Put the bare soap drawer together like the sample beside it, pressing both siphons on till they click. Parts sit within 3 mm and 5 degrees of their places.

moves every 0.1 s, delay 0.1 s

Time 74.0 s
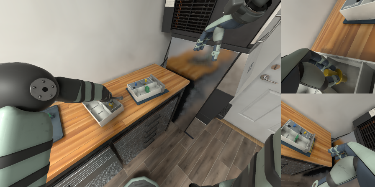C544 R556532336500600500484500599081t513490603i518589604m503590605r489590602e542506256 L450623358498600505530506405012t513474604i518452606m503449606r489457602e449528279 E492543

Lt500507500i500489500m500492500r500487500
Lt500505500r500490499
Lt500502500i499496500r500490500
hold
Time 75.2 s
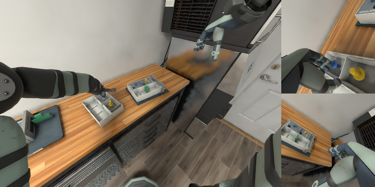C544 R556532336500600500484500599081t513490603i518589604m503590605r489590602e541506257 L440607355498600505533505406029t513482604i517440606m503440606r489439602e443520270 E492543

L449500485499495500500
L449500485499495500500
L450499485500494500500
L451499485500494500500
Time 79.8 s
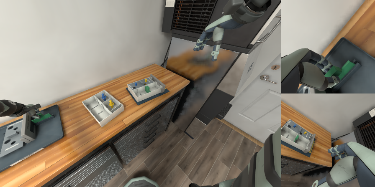C544 R556532336500600500484500599081t513490603i518589604m503590605r489590602e542506257 L346621329500600500562500422012t512476605i518452606m504452606r489451602e398537260 E492543

Lt502483495i500507497m500503498
L501497499t503476491i499509495m500504497
L501486499i499510495m500505497
L502472500t502480492i499513495m500508496r500502500
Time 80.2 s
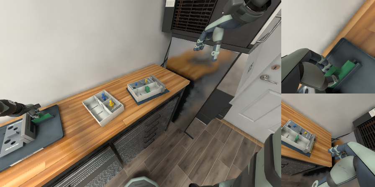C544 R556532336500600500484500599081t513490603i518589604m503590605r489590602e543506257 L346620329500600500562500422009t513473604i517451605m504451606r489457602e398536260 E492543

L502463499t502481493i500515495
L504459499t501482493
L514462502
L525468505499499500500
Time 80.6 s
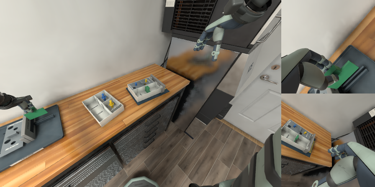C544 R556532336500600500484500599081t513490603i518589604m503590605r489590602e543506257 L349603330500600500563500422009t513473604i519452606m503451606r489458602e403528256 E492543

L538479508499498500500
L547488509500497501500
L551494510500497501500
L551497509500497500500
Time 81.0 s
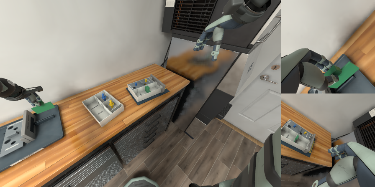C544 R556532336500600500484500599081t513490603i518589604m503590605r489590602e542506257 L367597334500600500565500424009t512473604i519452606m503451606r489458602e415520257 E492543

L550499509500497500500
L550499509500497500500
L550499510500497500500
L551499510500498500500t503480493m501509496
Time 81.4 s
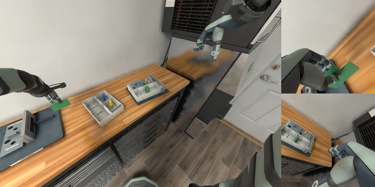C544 R556532336500600500484500599081t513490603i518589604m503590605r489590602e542506257 L389597339500600500569500428009t512473604i519452606m503451606r489458602e427516260 E492543

L551499510500498500500e525498510
L550499510500497500500
L550500510500497500500
L548502509500497500500
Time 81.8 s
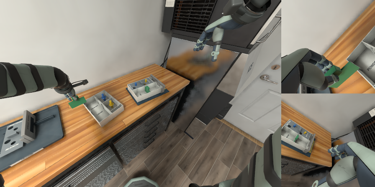C544 R556532336500600500484500599081t513490603i518589604m503590605r489590602e542506257 L409597344500600500571500430009t513473604i519453606m504451606r489458602e436516263 E492543

L541507508
L532513506500498500500
L520517503
L509518501
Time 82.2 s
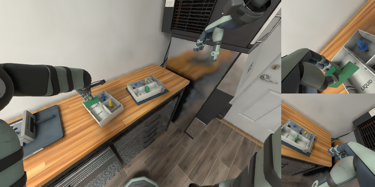C544 R556532336500600500484500599081t513490603i518589604m503590605r489590602e541506256 L426603348499600500574500433009t513473604i519453606m504451606r489458602e447519269 E492543

L503512499
hold
hold
hold
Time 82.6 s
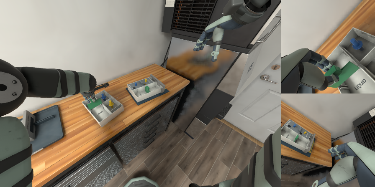C544 R556532336500600500484500599081t513490603i518589604m503590605r489590602e542506256 L427606348500600500574500433009t513473604i519453606m504451606r489458602e448520270 E492543

hold
hold
L498500499
Lt504480492i497514493
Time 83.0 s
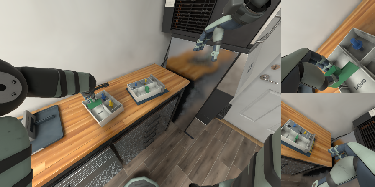C544 R556532336500600500484500599081t513490603i518589604m503590605r489590602e542506256 L427606348500600500574500433009t513473604i519453606m504451606r489458602e447520270 E492543

hold
hold
Li501514494m500506497
hold
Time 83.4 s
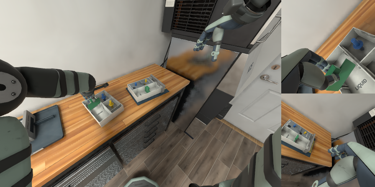C544 R556532336500600500484500599081t513490603i518589604m503590605r489590602e542506256 L427606348500600500574500433008t515473604i515451605m504453605r489458602e447520271 E492543

L499501499501504499500t500480493m500505498
L497505500501511497500
L496507499501513496500
L497508498501510497500
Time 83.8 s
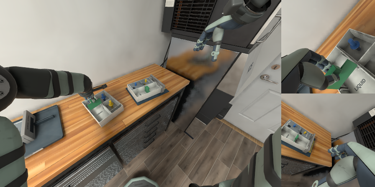C544 R556532336500600500484500599081t513490603i518589604m503590605r489590602e541506256 L426608348502600500566499425009t514473604i518452605m504452606r489458602e444519270 E492543

L498509499501506498500
L500511499
L501514499t500480493m500507497
L503520500
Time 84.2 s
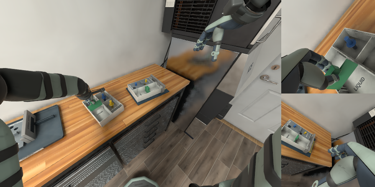C544 R556532336500600500484500599081t513490603i518589604m503590605r489590602e542507257 L425612348505600501561498421008t513473604i518452605m503452606r489458602e439521272 E492543

L504523501
L505523503
L505523502t504479492i499512495
L502514501t502484493i499509497m501504498r501507497
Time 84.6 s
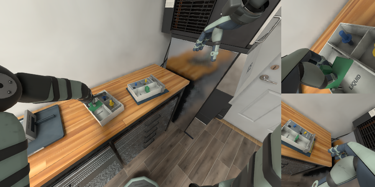C544 R556533337500600499484500599081t513490603i518589604m503590605r489590602e542507258 L425620349505600501561498421000t511469603i517458603m503457603r489458603e439524275 E492543

L500510499t503482493m500502499r501504498
L499508499
hold
L500508499
